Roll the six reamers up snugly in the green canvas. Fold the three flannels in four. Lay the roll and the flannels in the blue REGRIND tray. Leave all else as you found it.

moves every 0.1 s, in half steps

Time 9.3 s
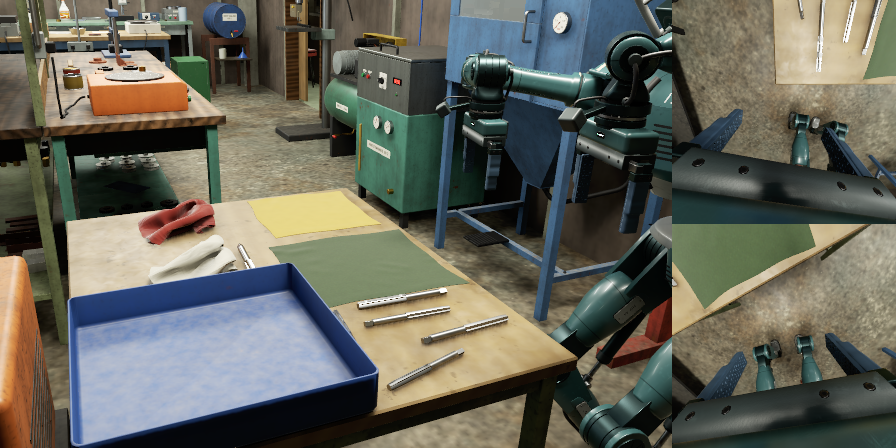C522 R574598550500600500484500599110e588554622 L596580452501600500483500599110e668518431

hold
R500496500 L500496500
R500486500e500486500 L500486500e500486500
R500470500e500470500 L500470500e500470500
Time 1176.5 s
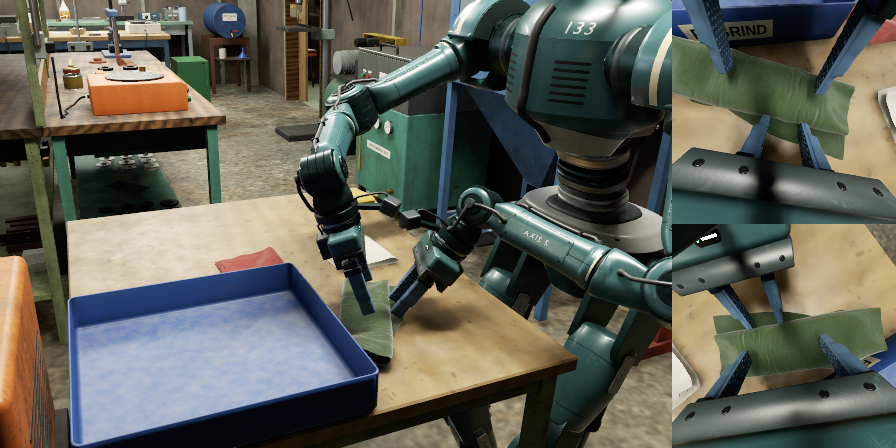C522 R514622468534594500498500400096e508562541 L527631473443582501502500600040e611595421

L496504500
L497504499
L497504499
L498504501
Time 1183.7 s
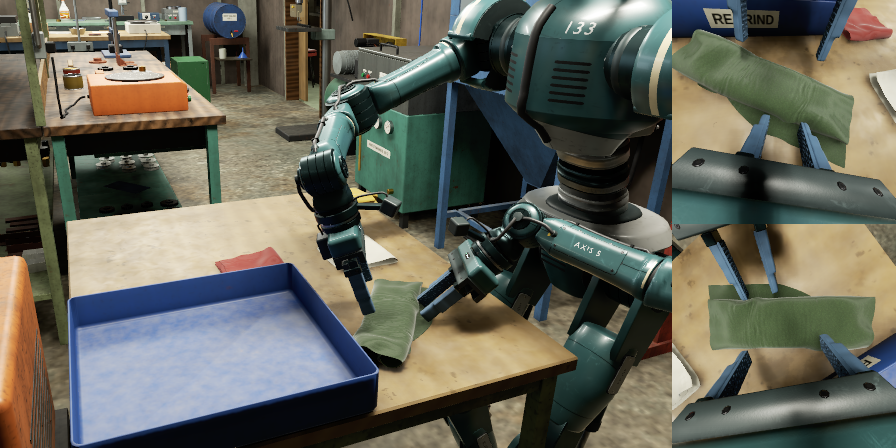C522 R514622468534594500497500400096e508562541 L539632473430571502503500600040e629595418

L522514500
L518514500501500497500
hold
hold
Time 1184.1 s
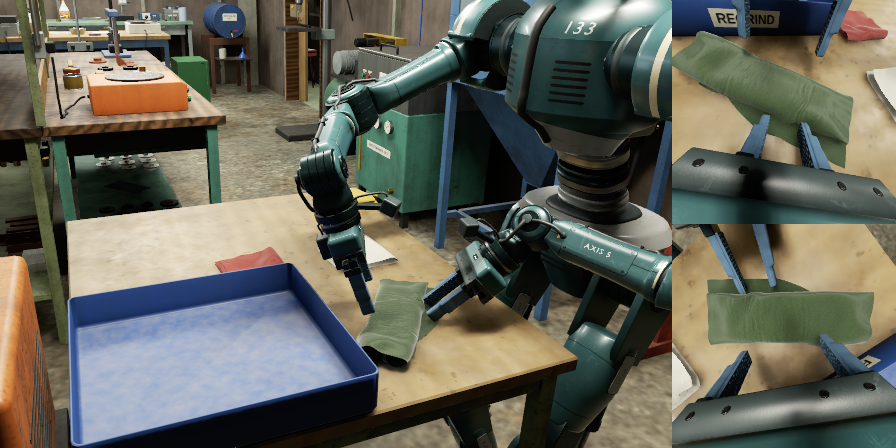C522 R514622468534594500497500400096e508562541 L541632473428570502503500600040e631594417

R504500498500500500504
R507500496499502498500
R519500493499508498500
R530500489500512496500
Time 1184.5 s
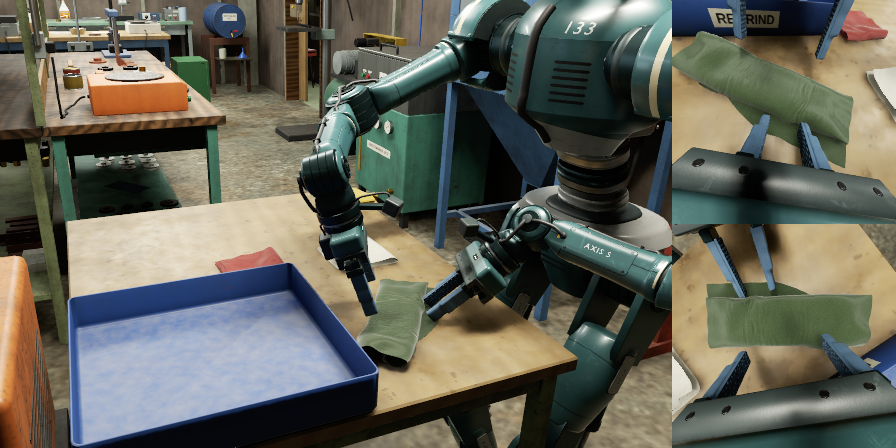C522 R516622467535594498495500400100e509562541 L541632473428570502503500600040e631594417

R540500487500514496500
R544500485500516496500 L508514498
R544500485497516495500
R543500483497516495500
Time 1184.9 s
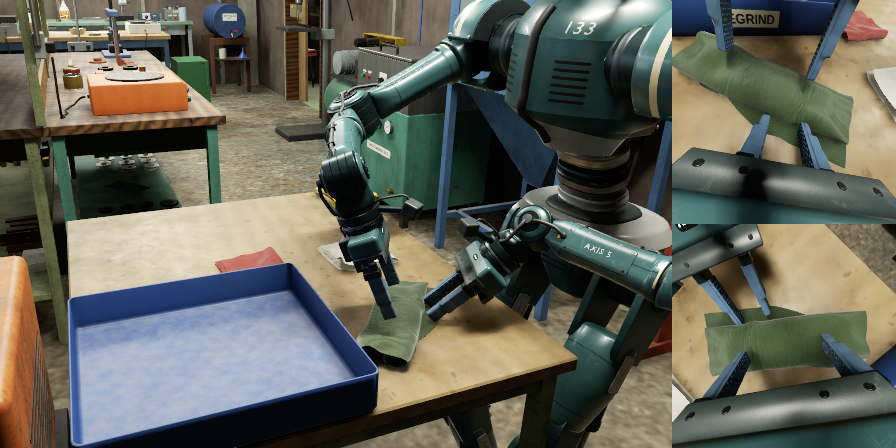C522 R525622464537593494484500401100e510565542 L542632473428570502503500600040e632594417

R542502486500516496500
R544504485500512496500
R544510485499508498500
R542516486499504498500
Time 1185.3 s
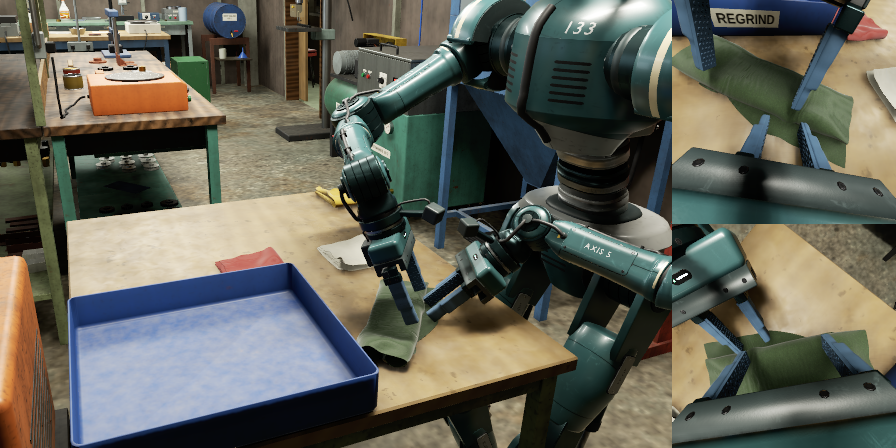C522 R534623461539591490475500403100e512568541 L542632473428570502503500600040e632594417

R532520488
R521520494
R510522497
R502522499
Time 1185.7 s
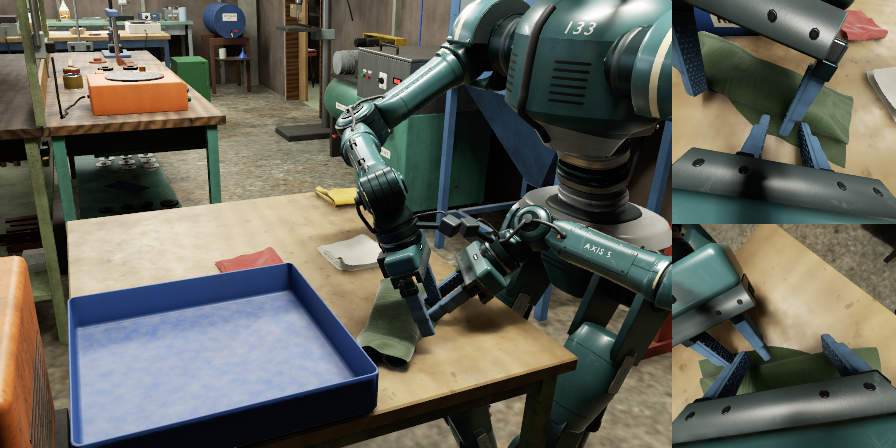C522 R539627460540591489474500403100e514571540 L542632473428570502503500600040e632594417

R500520500
R500516500
R498512501
hold
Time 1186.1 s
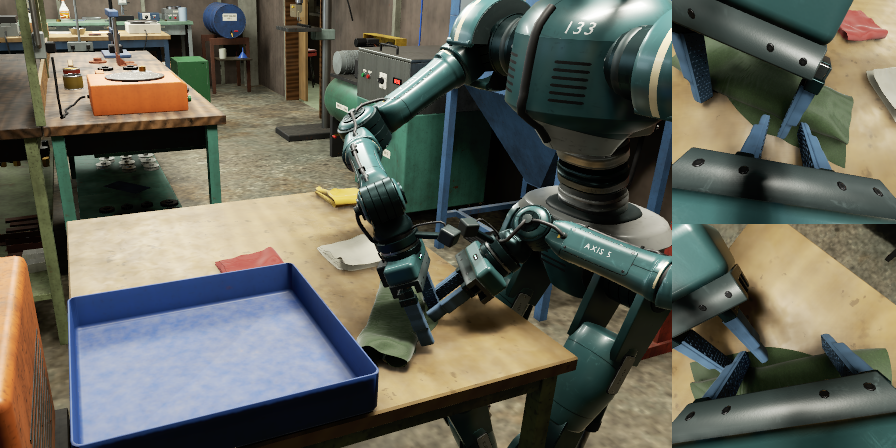C522 R539631460540591489474500403100e515572539 L542632473428570502503500600040e632594417

R499502498
hold
hold
R500500500
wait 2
L510516497
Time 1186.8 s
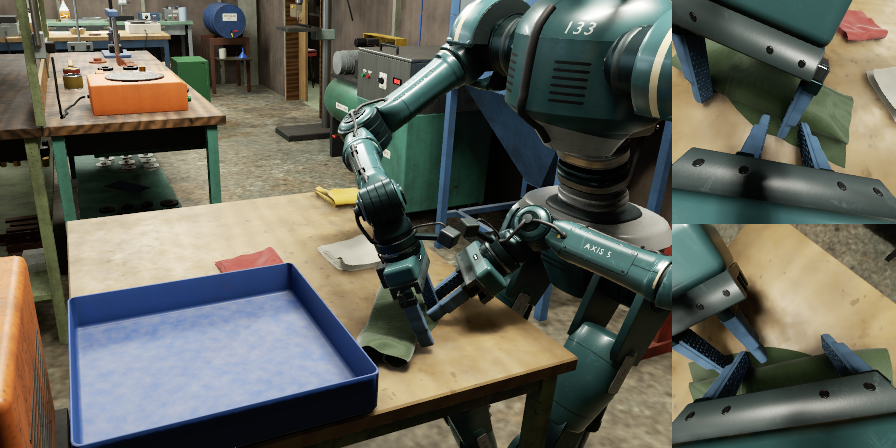C522 R539631460540591489474500403100e515572539 L542632473428570502503500600040e632594417

L511518499
L513518498
L514518497
L514518497
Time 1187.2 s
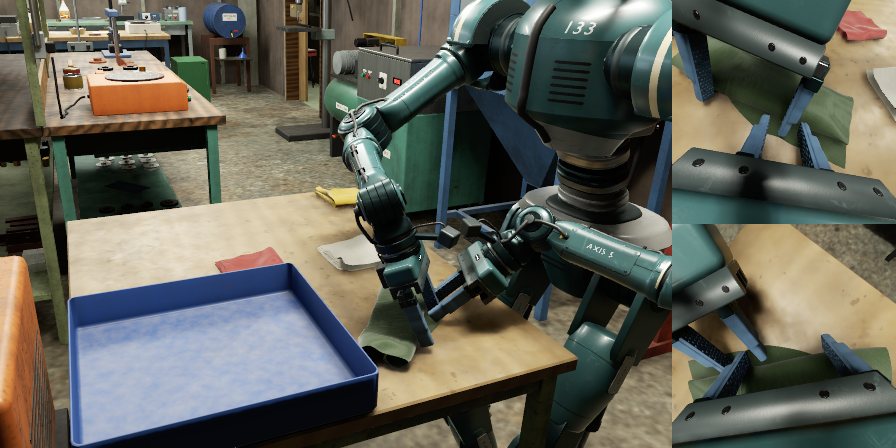C522 R539631460540591489474500403100e515572539 L542632473428569502503500600040e632594417

L514518497
L514518497
L516518496
hold
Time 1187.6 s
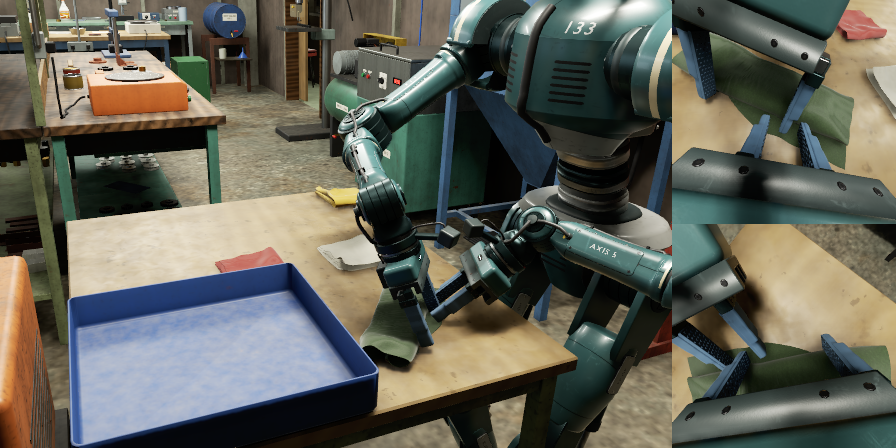C522 R539631460540591489474500403100e515572539 L543632473428569502503500600040e633594417

L514518497
L513518496
L516518496
L516518496
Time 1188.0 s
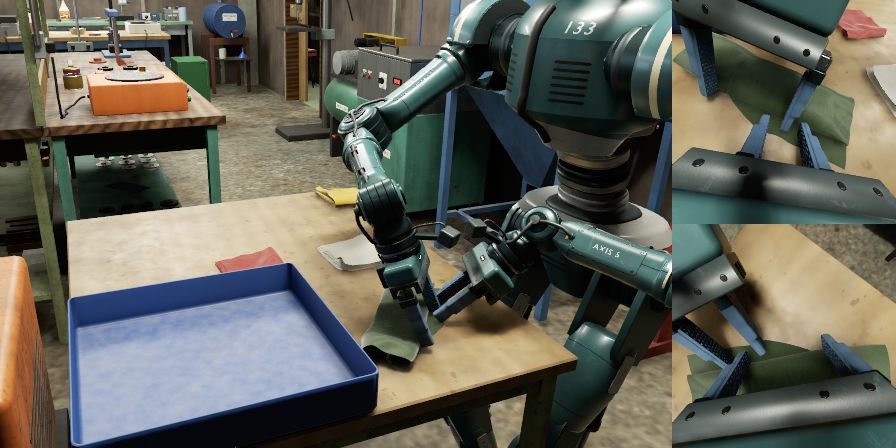C522 R539631460540591489474500403100e515572539 L544632472428569502503500600040e634594416

L516518496
hold
L514518497
hold
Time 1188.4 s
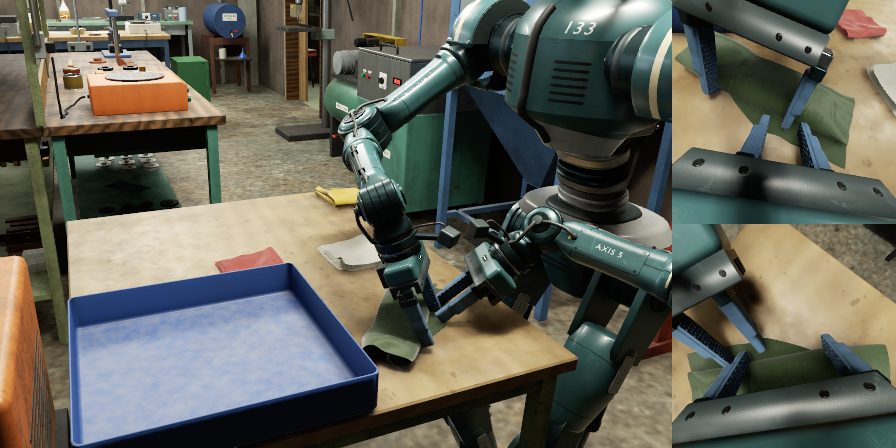C522 R539631460540591489474500403100e515572539 L545632472428569502503500600040e635593416

hold
L510520497
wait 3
L512518496
L514518497
L516520496
L516520496
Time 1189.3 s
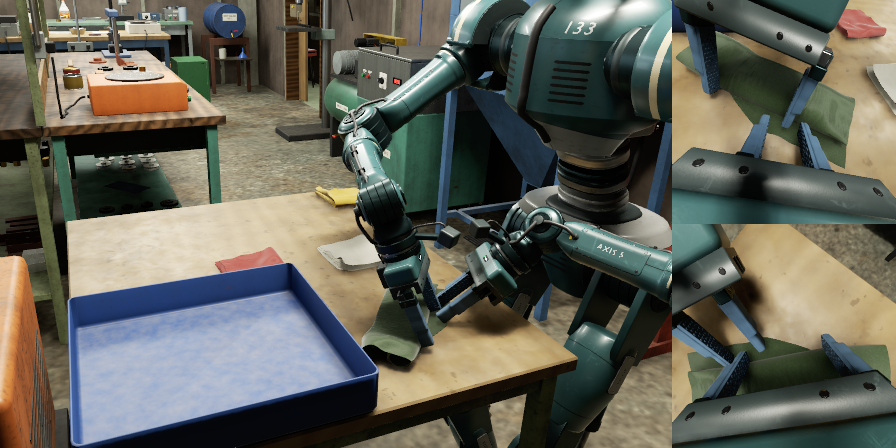C522 R539631460540591489474500403100e515572539 L545632472428569502503500600040e636593416

L516518496
L518518495
L518520495
L518518495
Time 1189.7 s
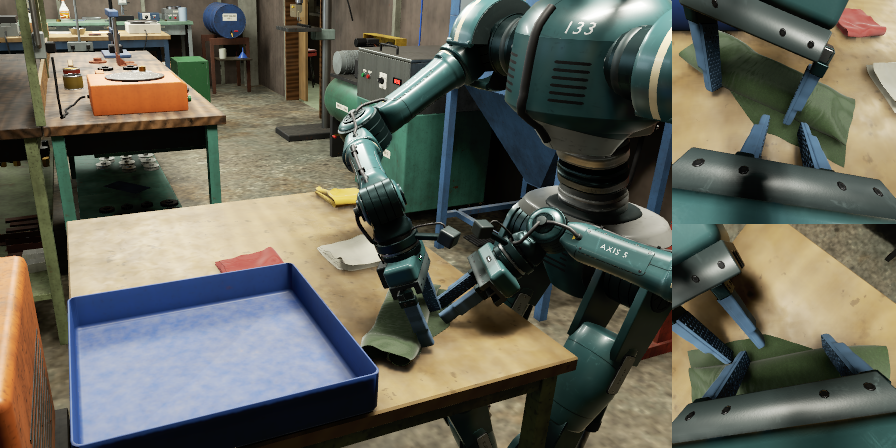C522 R539631460540591489474500403100e515572539 L546632472428569502503500600040e637593415

hold
L516518496
L518520495
L518518495
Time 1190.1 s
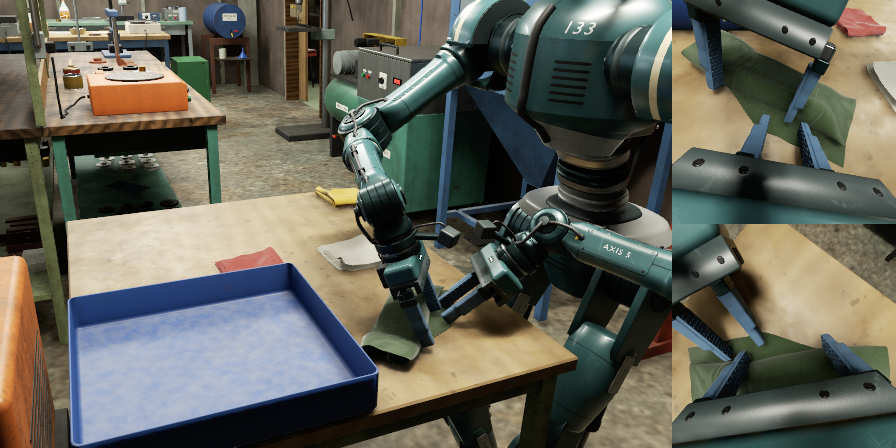C522 R539631460540591489474500403100e515572539 L547632472428569502503500600040e637592415

L518518495
L516518496
L516520496
hold
